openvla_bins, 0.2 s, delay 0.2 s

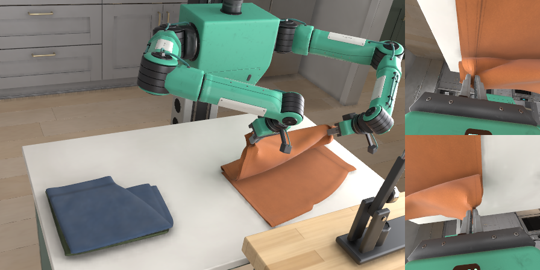R 162 13 1377, -37 40 84, -87 17 -47, 4. L 469 -12 1599, -44 17 88, -87 16 -47, 10. Base. Camera 885, 12 -84 -53

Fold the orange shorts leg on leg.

132 142 125 128 128 128 12 131 136 127 130 127 129 12 128 128 128
